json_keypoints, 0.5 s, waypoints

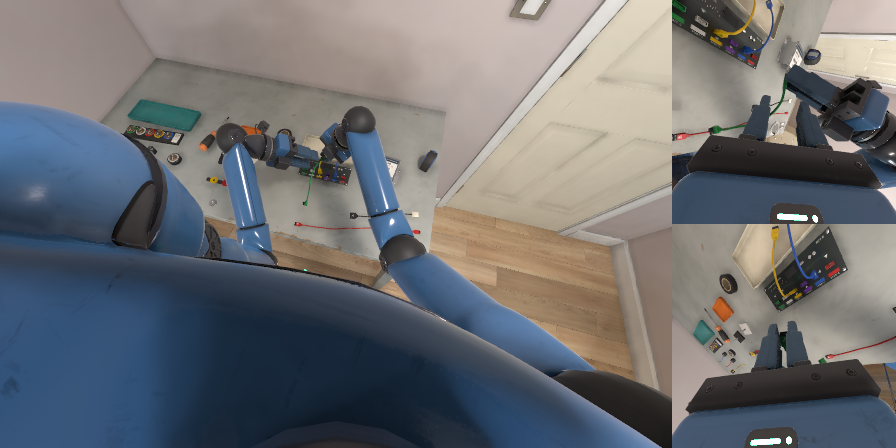R 543 233 182, 16 45 -88, -31 -82 -48, 13. L 489 266 208, 48 -64 -60, 25 -56 79, 38. Camera 85 22 797, 37 14 -92, 37 -93 0
{"right": {"points": [523.6, 178.2, 287.5, 548.4, 246.0, 190.2, 538.3, 219.0, 174.4]}, "left": {"points": [431.4, 343.0, 279.8, 495.8, 249.8, 230.6, 481.6, 282.2, 184.7]}}

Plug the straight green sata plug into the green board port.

{"right": {"points": [523.5, 178.5, 287.5, 546.4, 240.7, 187.0, 540.3, 224.3, 177.4]}, "left": {"points": [448.6, 321.5, 257.1, 511.8, 233.3, 201.6, 501.3, 256.7, 168.4]}}
